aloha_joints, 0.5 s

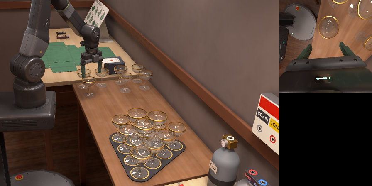R joints -44 27 112 -1 41 100, 360 198 162, 0 -1 -100, 83 56 0, 96. Torso joints 483. Base. Camera 288 -1489 908, 18 87 -45, 98 -17 6
[-0.769, 0.475, 1.947, -0.010, 0.721, 1.752, 0.87, 0.483, 0.000, 0.000, 0.000]

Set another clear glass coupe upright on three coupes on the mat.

[-0.888, 0.577, 1.911, 0.002, 0.655, 1.889, 0.87, 0.484, 0.000, 0.000, 0.000]
